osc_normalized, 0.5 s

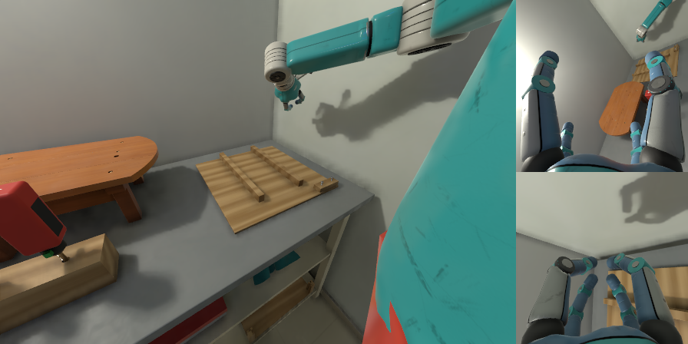R 490 -661 258, 24 -81 -54, -9 53 -84, 22, tips 0 -18 123, 18 0 123, 0 17 123, -17 0 123. L 452 344 578, 34 -94 -7, -94 -34 5, 126, tips 0 73 123, 73 0 123, 0 -73 123, -73 0 123. Base. Head -49 31. Camera 136 -69 366, 56 -64 -52, -75 -66 0

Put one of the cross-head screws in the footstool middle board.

[0.009, 0.001, -0.002, 0.000, 0.000, 0.000, 0.65, 0.000, 0.000, 0.000, 0.000, 0.000, 0.000, 0.000, 0.000, 0.000, 0.000, 0.000, 0.000, 0.000, 0.004, -0.001, 0.000, 0.000, 0.000, -1.00, 0.000, 0.000, 0.000, 0.000, 0.000, 0.000, 0.000, 0.000, 0.000, 0.000, 0.000, 0.000, 0.014, 0.020, -0.104, 0.000, 0.000]
